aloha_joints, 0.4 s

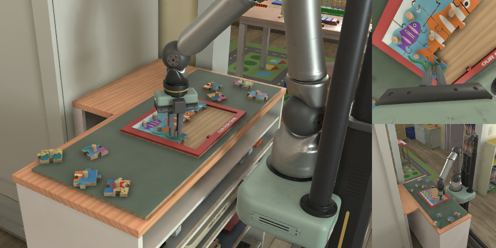R joints -60 6 -38 132 5 43 62, 355 138 39, 0 0 -100, -69 -73 0, 11. Torso joints 373. Base. Camera -223 1082 643, 44 -77 -46, -86 -51 3
[-1.046, 0.109, -0.660, 2.301, 0.090, 0.759, 1.081, 0.10, 0.373, 0.000, 0.000, 0.000]

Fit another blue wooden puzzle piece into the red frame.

[-1.049, 0.100, -0.661, 2.295, 0.082, 0.771, 1.091, 0.27, 0.373, 0.000, 0.000, 0.000]
